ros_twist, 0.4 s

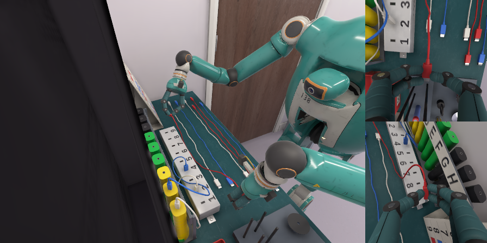R 572 -335 152, 53 41 -74, 84 -36 40, 4, tips 0 -11 144, 12 10 146, -12 10 146. L 542 94 101, 5 -19 -98, -100 7 -7, 10, tips 0 15 129, 12 -13 131, -12 -11 130. Base. Camera 808 253 633, -34 -68 -65, -88 47 -4

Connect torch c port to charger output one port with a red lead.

right_twist: {linear: {x: 0.066, y: 0.201, z: 0.089}, angular: {x: 0.68, y: -0.27, z: -0.22}}
right_gripper: {position: 0.000}
right_thumb: {thumb_x: 0.000, thumb_y: 0.000, thumb_z: 0.000}
right_index: {index_x: 0.000, index_y: 0.000, index_z: 0.000}
right_middle: {middle_x: 0.000, middle_y: 0.000, middle_z: 0.000}
left_twist: {linear: {x: -0.084, y: 0.002, z: 0.089}, angular: {x: -0.40, y: -0.07, z: 0.10}}
left_gripper: {position: 0.000}
left_thumb: {thumb_x: 0.000, thumb_y: 0.000, thumb_z: 0.000}
left_index: {index_x: 0.000, index_y: 0.000, index_z: 0.000}
left_middle: {middle_x: 0.000, middle_y: 0.000, middle_z: 0.000}
cmd_vel: {linear: {x: 0.000, y: 0.000}, angular: {z: 0.000}}
